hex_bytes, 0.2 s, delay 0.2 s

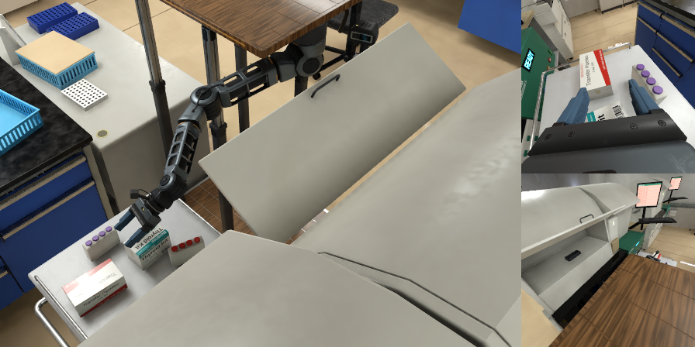R -457 1382 1034, -71 51 -48, -56 1 83, 72. Camera 1492, -1 73 69, 100 1 0

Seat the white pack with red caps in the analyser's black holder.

6C76FF63D7B57F78263C0
